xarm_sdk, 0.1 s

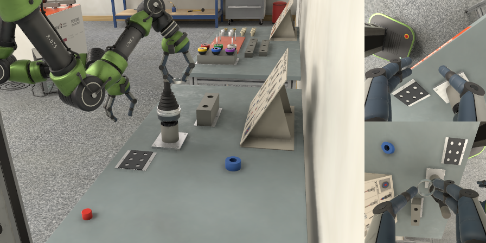R 525 4 284, 0 -1 -100, -95 32 -1, 28, tips 0 -23 146, 12 23 146, -12 22 146. L 344 192 101, 0 0 -100, 95 31 0, 50, tips 0 35 146, 12 -33 147, -12 -33 147. Base. Camera 224 -1252 706, 22 88 -41, 96 -26 -5
right.set_servo_cartesian([525.5, 3.8, 284.3, -179.7, -0.3, -108.8])
right.set_gripper_position(192)
right.move_thumb(0.0, -22.9, 145.5)
right.move_index(11.5, 23.0, 146.3)
right.move_middle(-11.5, 22.3, 146.3)
left.set_servo_cartesian([343.7, 191.8, 101.0, -180.0, -0.2, 107.8])
left.set_gripper_position(339)
left.move_thumb(0.0, 34.6, 145.5)
left.move_index(11.5, -33.1, 146.7)
left.move_middle(-11.5, -32.7, 146.8)
base.move(0.0, 0.0, 0.0)

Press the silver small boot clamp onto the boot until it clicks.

right.set_servo_cartesian([514.4, 71.2, 305.6, -180.1, 0.2, -105.3])
right.set_gripper_position(94)
right.move_thumb(0.0, -19.6, 144.8)
right.move_index(11.5, 19.9, 145.5)
right.move_middle(-11.5, 19.8, 145.6)
left.set_servo_cartesian([343.6, 191.8, 101.0, -180.0, -0.2, 107.8])
left.move_thumb(0.0, 34.3, 145.5)
left.move_index(11.5, -33.2, 146.6)
left.move_middle(-11.5, -32.8, 146.7)
base.move(-0.1, 0.0, 0.0)
